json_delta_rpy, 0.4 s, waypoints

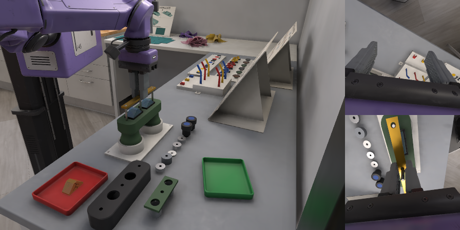R 394 -278 1006, 0 0 -100, -95 32 0, 16. L 345 98 1114, 0 0 -100, 0 100 0, 94. Base. Camera 546 -909 1269, -8 89 -46, 99 10 2

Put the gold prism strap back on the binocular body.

{"right": {"position": {"x": 0.0, "y": 0.0, "z": -14.0}, "rotation": {"roll": -0.4, "pitch": 0.3, "yaw": 0.4}, "grip": 0.10}, "left": {"position": {"x": 0.2, "y": -0.2, "z": -0.1}}, "base": {"forward": 0.6, "left": 0.1, "turn_left": 0.0}}
